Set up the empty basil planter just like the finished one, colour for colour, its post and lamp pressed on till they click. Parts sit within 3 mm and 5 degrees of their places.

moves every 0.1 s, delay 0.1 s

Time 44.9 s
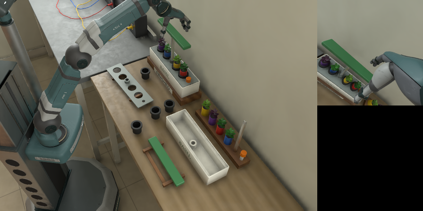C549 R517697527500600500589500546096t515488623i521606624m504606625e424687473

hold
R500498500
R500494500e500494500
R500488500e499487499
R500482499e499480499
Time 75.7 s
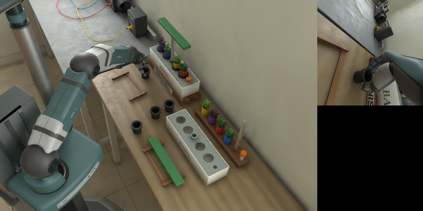C549 R482770544532595499502500600046t515516624i521577625m504576625e437675446

R502480495
R506472486501502500500
R512470476500503500500
R518472466500505500500
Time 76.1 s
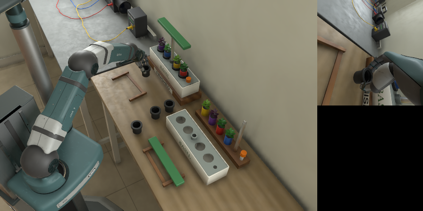C549 R485760539533595499504500600046t515516624i521576625m504576625e437666440

R521477459500506500500
R523482455500507500500
R524485453499507500500
R525487452499508500500
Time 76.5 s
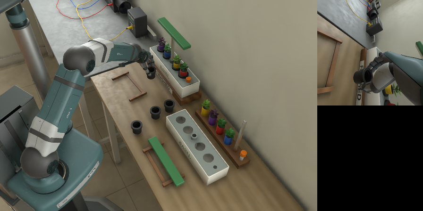C549 R494751520532595496514499599046t515515624i521576625m504576625e438654429

R525489452499508501500
R525489452499508500500
R525489452499508500500
R525489452500509500500
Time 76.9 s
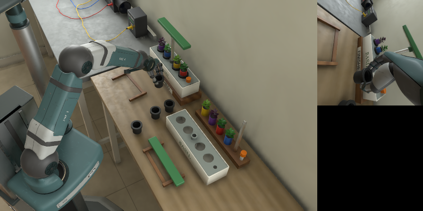C549 R502747503532595493524500597046t515515624i521576625m504576625e439646418

R525489453500509500500
R526489452499509500500
R526489451499510500500
R525492451500510500500t502512499i499492499
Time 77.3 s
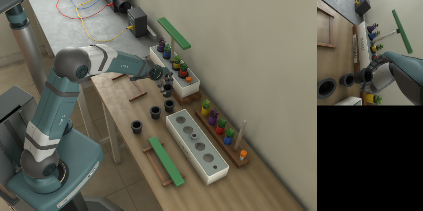C549 R513742481530595488538500593046t515515624i521576625m504576625e439640408

R525496452500510500500
R524505455499509500500
R521513461499508500500
R514517475500505500500
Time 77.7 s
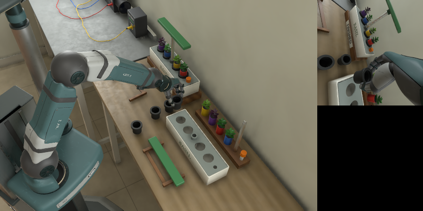C549 R522744463528595484550500587046t516515624i521576625m504576625e441638402

R507517487500503500500
R503513495
R501507498
Rt500512499
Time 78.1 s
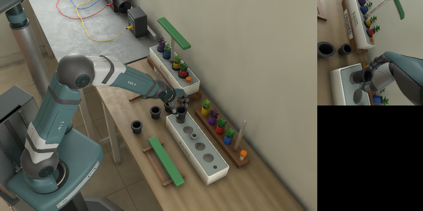C549 R524749459527595484552500585046t516515624i521576625m504576625e444640403

hold
hold
hold
hold
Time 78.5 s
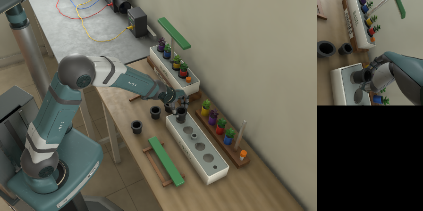C549 R524749459527595483552500585046t516515625i521576625m504576625e444640403

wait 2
R501503500499500501500t499513498
R501507500499501502500
R501510500
R501511500500501501500
R500515500
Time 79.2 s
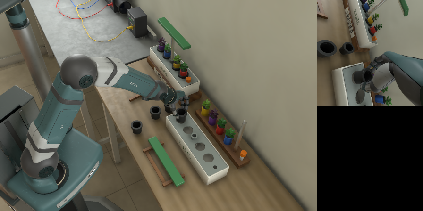C549 R525753459525595482553502585046t514516625i521576625m504576625e446642404

R500520500
R500519500
R499514500
R499507500
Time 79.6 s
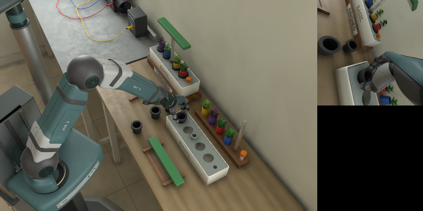C549 R525761459525595482553502585046t514516625i521576625m504576625e450645407

hold
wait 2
Rt501506500i500496500m500498500
Rt501500500i500499500m500499500
Rt500498500i500502500m500502500
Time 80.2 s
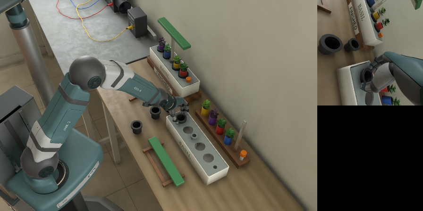C549 R524761459525595482553502585047t515515625i521577626m504577625e450645407

Rt500496500i500504500m500504500
Rt500495500i500507500m500507500
Ri500507500
Rt500498500i500504500
